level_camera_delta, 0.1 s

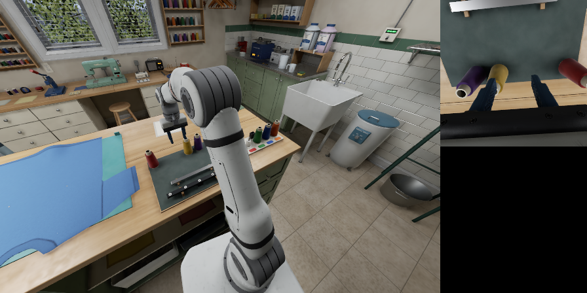R -209 471 563, 1 100 0, -86 1 -51, 55. Base. Camera 1531, 0 68 73, 100 0 0

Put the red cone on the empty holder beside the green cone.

R445501483500500501500 B500500500
